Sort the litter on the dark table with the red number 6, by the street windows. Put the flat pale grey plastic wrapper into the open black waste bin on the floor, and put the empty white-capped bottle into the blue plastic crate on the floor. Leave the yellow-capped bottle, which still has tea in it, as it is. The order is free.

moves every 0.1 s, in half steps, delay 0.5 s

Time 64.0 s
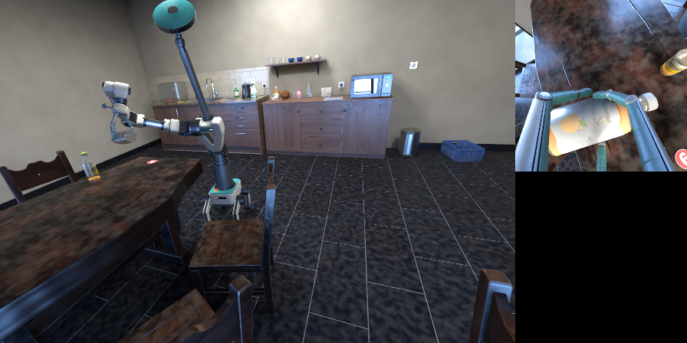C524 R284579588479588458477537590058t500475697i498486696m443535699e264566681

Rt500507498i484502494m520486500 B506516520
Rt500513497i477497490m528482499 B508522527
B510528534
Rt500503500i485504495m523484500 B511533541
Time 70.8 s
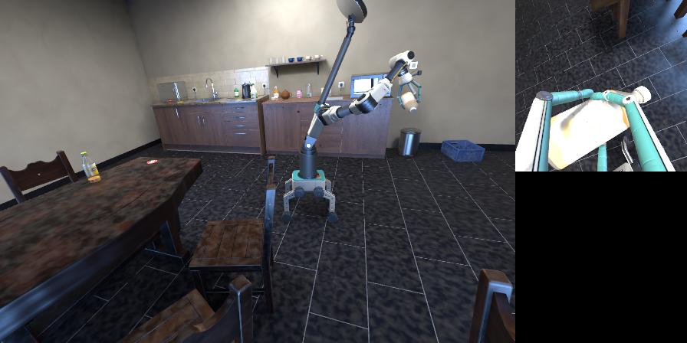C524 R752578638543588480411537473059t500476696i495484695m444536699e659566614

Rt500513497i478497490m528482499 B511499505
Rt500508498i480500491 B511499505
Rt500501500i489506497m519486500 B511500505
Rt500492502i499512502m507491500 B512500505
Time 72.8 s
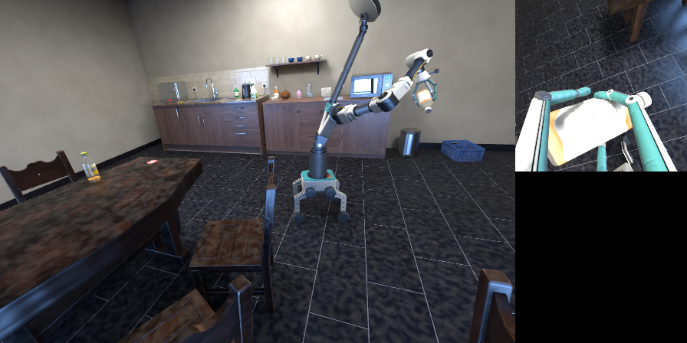C524 R781579644544588483413537467059t500472698i500489698m442536699e690566614

Rt500499500i493509500m513489501 B505499502
Rt500509498i481500493m523485500 B504500501
Rt500512497i477497490m528482499 B503500501
hold
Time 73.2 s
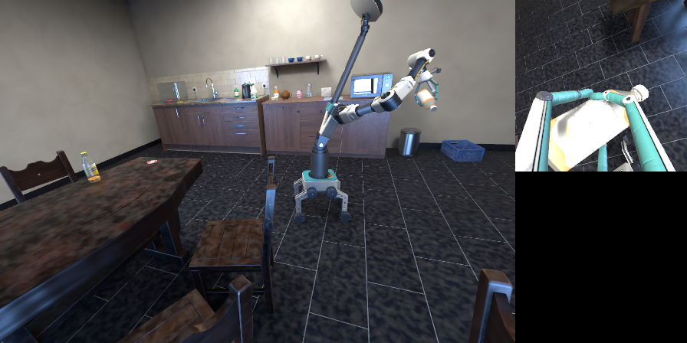C524 R785579646544588484413537467060t500475698i495484694m444537699e694566614

Rt500501500i488506497m519486500 B502500501
Rt500492501i498512502m507492500
B501500501
Rt500497500i495510500m510490500 B508500504
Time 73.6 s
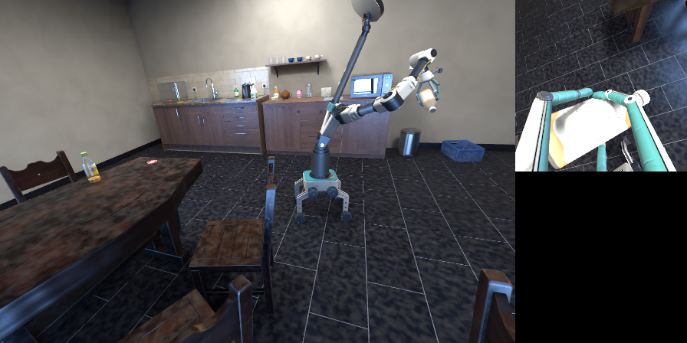C524 R787579646544588484413537466058t500476698i497486696m443536699e697566614

Rt500507498i484502494m520485500 B523499510
Rt500513497i478497490m528482499 B539498517
Rt500510498i479499491 B548498521
Rt500503500i485504496m523484500 B548498521
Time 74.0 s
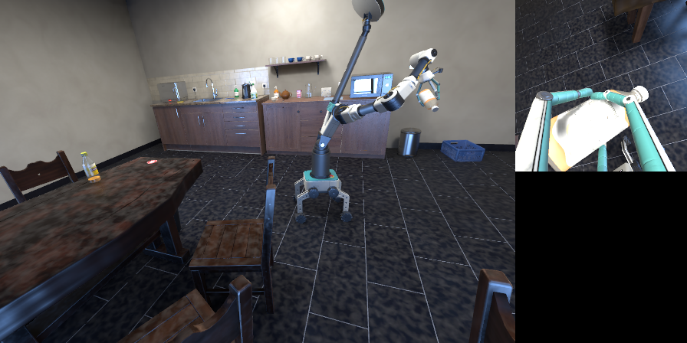C524 R788579646544588484414537466060t500472698i498487697m443537699e698566614

Rt500494502i497511502m509490501 B539499517
Rt500492502i499512503m506491501 B523499510
hold
Rt500504499i488505496m516487500
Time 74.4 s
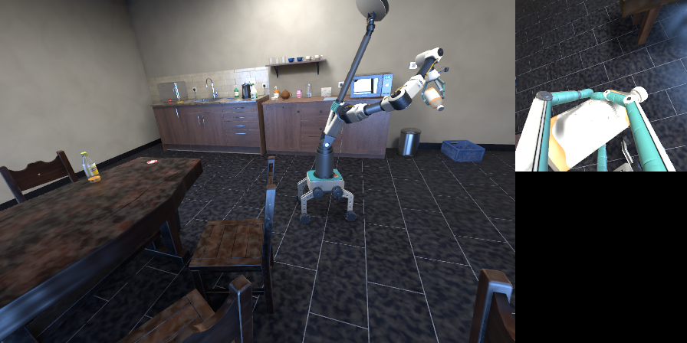C524 R802579651545588486415537463059t500476696i495484695m444536699e710566615

Rt500512497i479498491m526483499 B500500501
Rt500512497i477497490m528483499 B502500501
Ri480501492m527483499 B502500501
Rt500498501i491508499m514488500 B503500501
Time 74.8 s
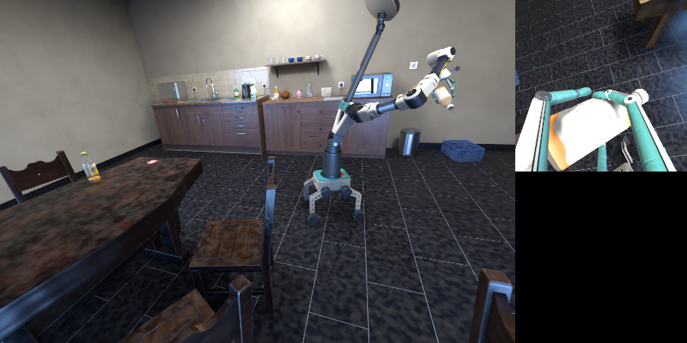C524 R820579657545588487416537459060t500470698i500489698m442536699e732566618

Rt500492502i498512502m506491500 B504500502
B505500502
Rt500498501i493509500m511490501 B505500502
Rt500508498i483501494m522486500 B505500502
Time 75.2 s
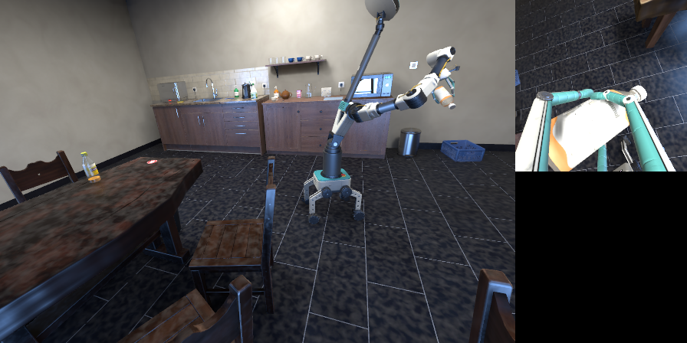C524 R820579657545588488417537459058t500476697i495484695m445536699e733566618

Rt500513496i477497490m528482499 B506499503
Rt500510497i479499491 B507499503
Rt500502500i486505496m521485500 B508499503
Rt500493502i498511502m508491501 B508500503
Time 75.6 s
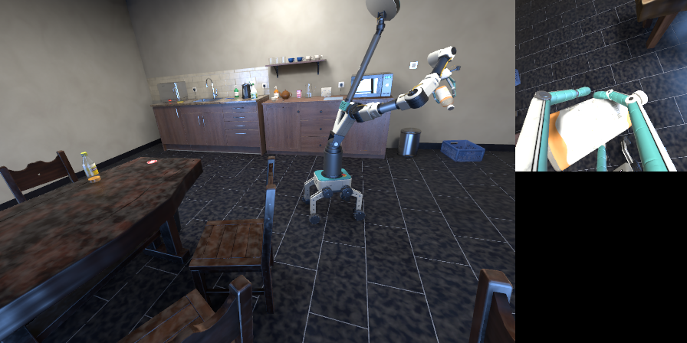C524 R822579658545588488417537459060t500469699i500490698m441535699e735566618

Rt500492502i499512503m507492501 B508500504
Ri498511502 B508500504
Rt500504499i487504496m517487500 B509500504
Rt500512497i478498490m526483499 B510500504
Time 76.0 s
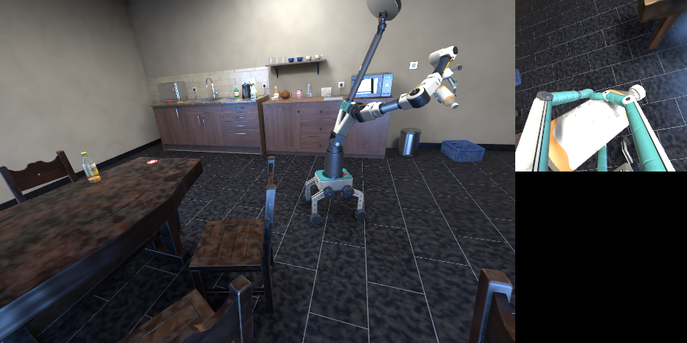C524 R826579659545588488417537458059t500477697i495484695m444537699e739566619

Rt500512497i478497490m528482499 B510499505
Ri481502492 B510499505
Rt500498501i492508500m514488501 B510499505
Rt500492502i498512503m506491501 B511500504
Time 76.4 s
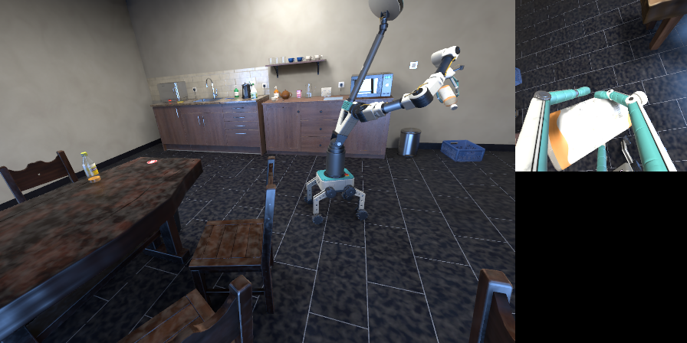C524 R830578661546588489418537457060t500469699i501490699m442536699e743566619

B511500505
Rt500498500i494509499m511490500 B511500505
Rt500508498i483501493m522485500 B511499505
Rt500513497i478498490m528482499 B512499505
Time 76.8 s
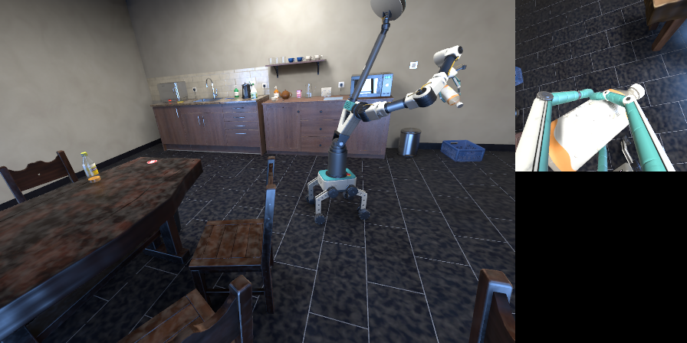C524 R835579663546588489418537456059t500476697i495484694m445537699e749566620

B512499505
Rt500502499i486505496m521485499 B511499505
Rt500493501i497511502m508491500 B511500505
Rt500493502i498512503m507492501 B511500505
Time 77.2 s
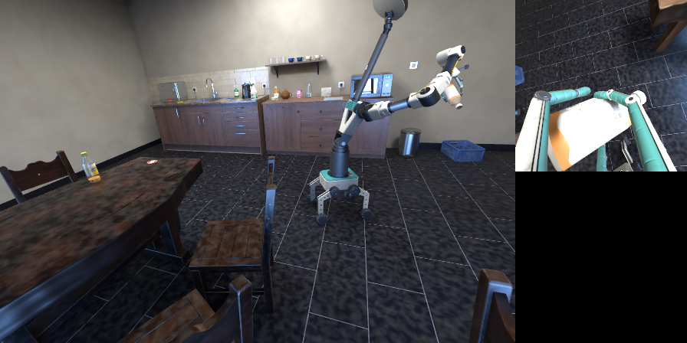C524 R841579665546588490419537455060t500470698i500489698m442535699e755566622

B512500505
Rt500504499i487504496m516488500 B511499505
Rt500512497i479498490m526482499 B511499505
Rt500512497i478497490m528482499 B511499505
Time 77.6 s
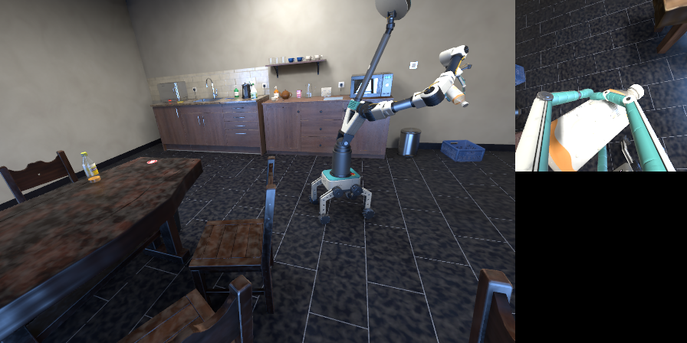C524 R847579668546588491419537454059t500475697i495484695m445536699e762566623

Rt500507498 B511500505
Rt500498500i492508499m515488500 B510500504
Rt500492502i499512503m506491501 B510500504
B509499504
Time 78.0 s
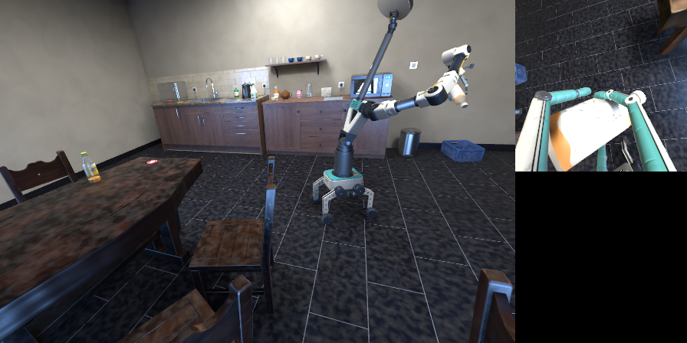C524 R853579671546588491420537453059t500473698i499488697m442536699e769566624

Rt500498501i494509500m511489500 B509499504
Rt500508498i483501493m522485499 B509499504
Rt500513497i477497490m528482499 B509500504
B508500504
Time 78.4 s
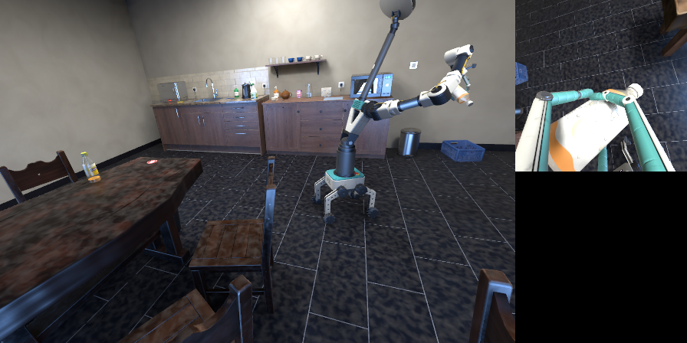C524 R858579673546588492421537452060t500475697i495484695m445537699e775566626

Rt500503500i486505496m521485500 B507500503
Rt500493502i497512502m508491501 B506500503
Ri498512502m506492500 B506500503
B506499503
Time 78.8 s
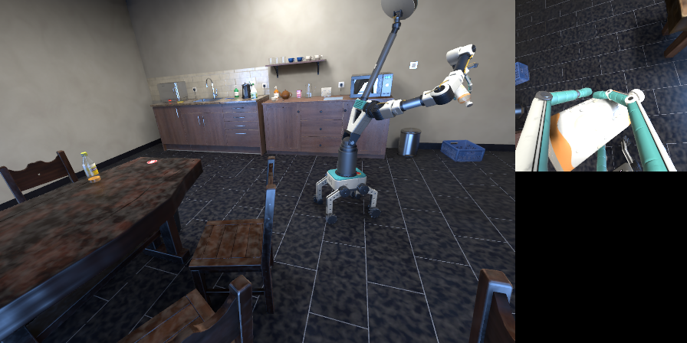C524 R863579675546588493421537451058t500475697i498486696m443535699e780566627

Rt500504498i487504496m517488500 B505499502
Rt500512496i479498491m527483499 B505500502
Rt500511497i478497490m528482499 B504500502
Ri481501493 B503500501
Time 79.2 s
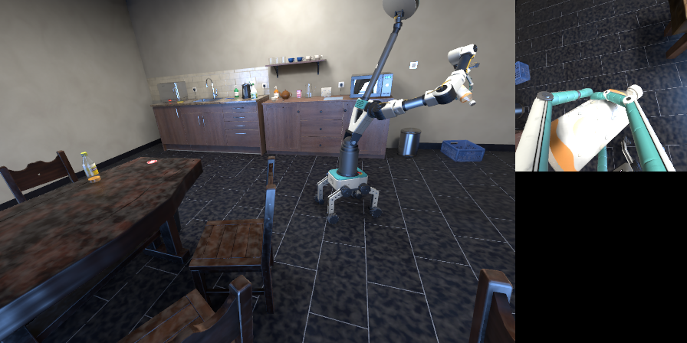C524 R867579677546588493422537450060t500472699i498486696m443536699e784566628

Rt500498501i492508499m514487500 B502500501
Rt500492502i499512503m506491501 B502500501
Rt500493502
Rt500498501i494509500m511490501
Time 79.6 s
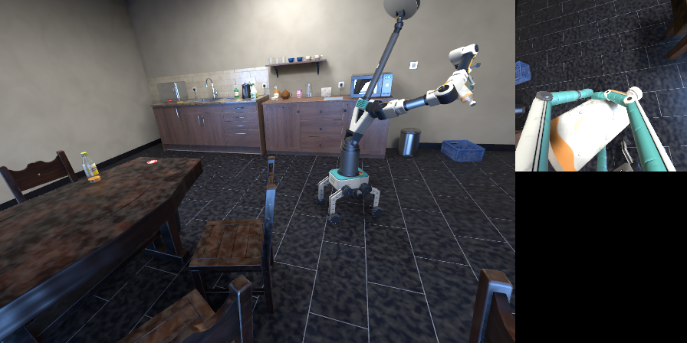C524 R869578678547588493422537449058t500476696i496485695m444536699e787566629

Rt500508498i483501493m522486500 B507500503
Rt500513497i477497490m528483499 B520499509
Ri479499491 B536498515
Rt500505498i484503494m524482499 B546498520
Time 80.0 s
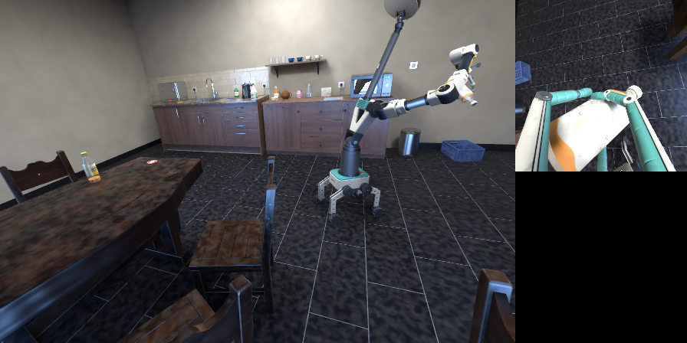C524 R870579679547588493422537449061t500471698i499487697m443536699e789566629

Rt500496501i495510501m511488501 B549499522
Rt500492502i501513504m506491501 B544499520
B532499514
Rt500501500i492508499m513488500 B515499507
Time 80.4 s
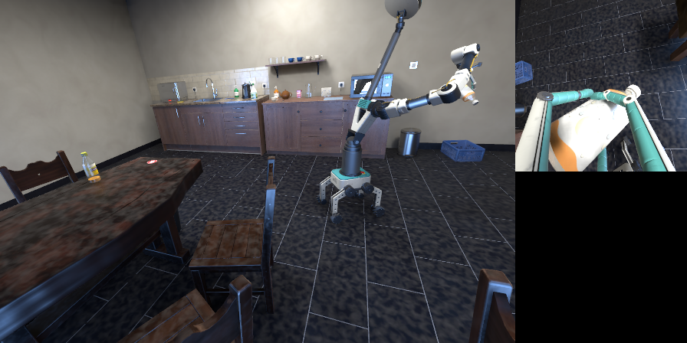C524 R876578682547588494423537448059t500476697i495484695m445537699e794566631

Rt500510498i482500493m523484500
Rt500512497i478498490m528482499 B500500500
hold
Rt500502499i486505496m521485499 B502500501
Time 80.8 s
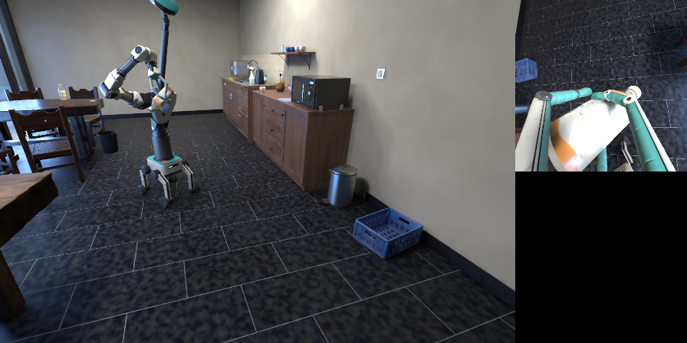C524 R350565682527588462409537520061t500470699i499488697m442536700e255551707

Rt500493501i497511502m508491500 B503500501
Rt500492502i498512503m506491501 B504500501
Rm507491500 B504500502
Rt500504499i488504496m517487500 B504499502
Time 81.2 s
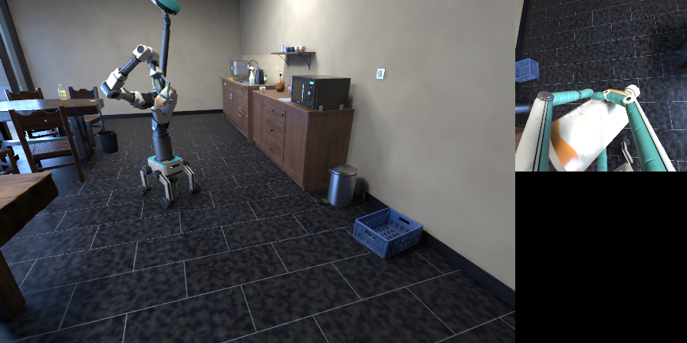C524 R352564681528588462409537520058t500476697i495484695m444536700e260551704

Rt500512497i479498490m527483499 B505499502
Rt500512497i478497490m528482499 B506500503
Ri481502493 B507500503
Rt500498500i492508499m514488500 B507500503
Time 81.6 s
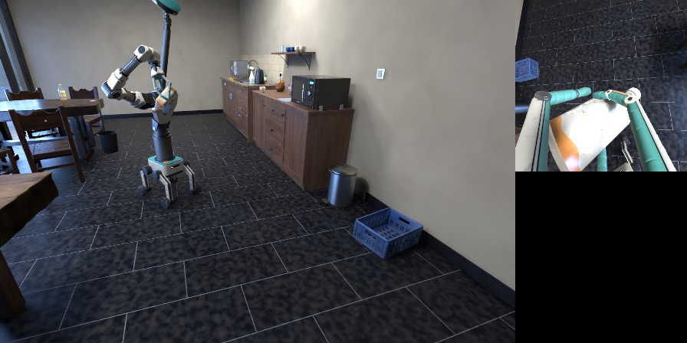C524 R354564680528588462409537519061t500469699i500489698m442536699e261551704

Rt500492502i498512503m506492501 B508499503
Rt500493502 B508499504
Rt500498501i493509500m511490501 B508500504
Rt500508498i483501494m522485500 B509500504
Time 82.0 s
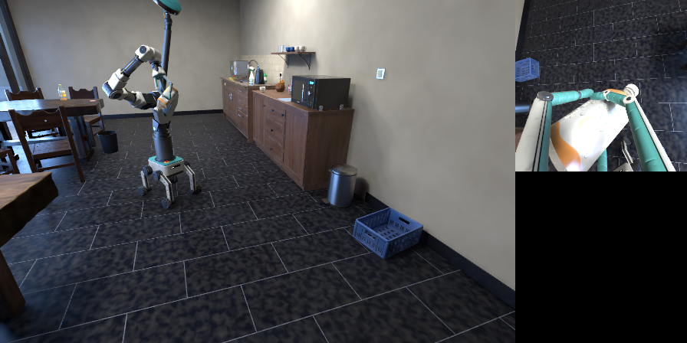C524 R357564679528588463409537519059t500476697i495484694m445536699e264551702

Rt500513497i478498490m528482499 B510500504
Rt500510497 B510499504
Rt500502499i486505495m521484499 B510499504
Rt500493501i498511502m508491500 B510499505
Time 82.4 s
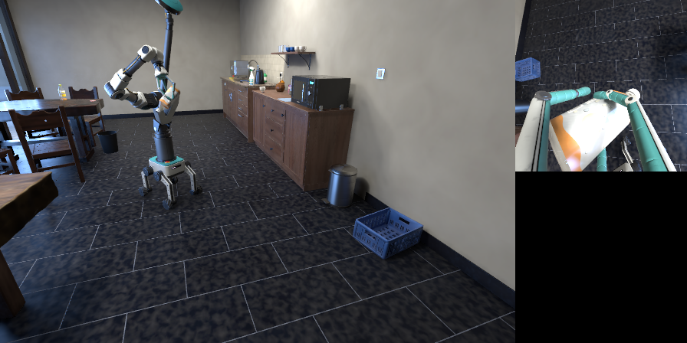C524 R361564678529588463409537518061t500469699i500490698m442536700e268551700

Rt500492502i499512503m506491500 B510500505
B511500505
Rt500504499i488504496m516487500 B511500505
Rt500512497i479498491m526483500 B511499505
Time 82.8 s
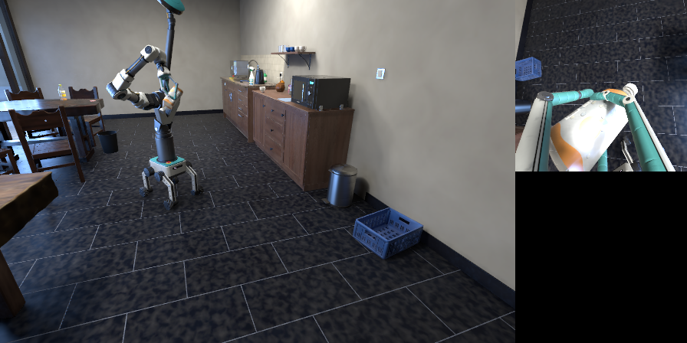C524 R366564677529588463409537517058t500477697i495484695m445537700e273551697

Rt500512497i478497490m528483499 B511499505
Rm527483499 B512499505
Rt500498501i492508499m514488500 B512500505
Rt500492502i498512503m506492501 B511500505
